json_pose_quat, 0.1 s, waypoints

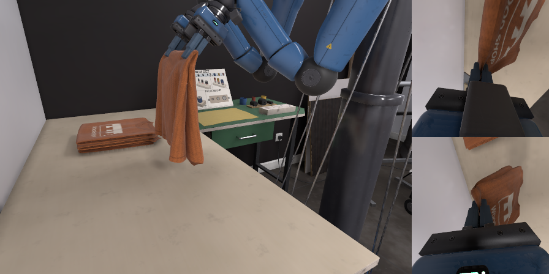R 520 -180 1194, 60 16 -78, -76 -19 -62, 7. L 472 2 1193, 61 16 -78, -75 -20 -63, 7. Base. Camera 528 685 1214, -14 -93 -35, -99 15 0
{"right": {"position": [0.520, -0.180, 1.194], "rotation": [0.262, -0.746, 0.578, -0.202], "gripper": 0.007}, "left": {"position": [0.472, 0.002, 1.193], "rotation": [0.264, -0.747, 0.576, -0.202], "gripper": 0.007}, "base": [0.000, 0.000, 0.000]}

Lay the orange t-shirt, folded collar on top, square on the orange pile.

{"right": {"position": [0.517, -0.207, 1.193], "rotation": [0.255, -0.743, 0.584, -0.204], "gripper": 0.004}, "left": {"position": [0.468, -0.025, 1.193], "rotation": [0.255, -0.746, 0.582, -0.202], "gripper": 0.004}}
